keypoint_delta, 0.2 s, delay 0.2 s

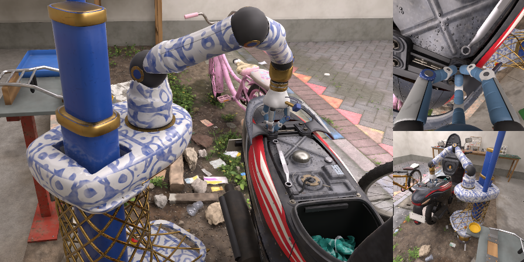R 287 650 1202, 0 100 0, -100 0 -9, 7, tips 0 -12 146, 10 5 146, -10 7 145. Base. Camera 705, 1 49 87, 100 -3 0

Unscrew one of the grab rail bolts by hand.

R499499500505500502496500501t500498500i502501500m499501500 B500500500
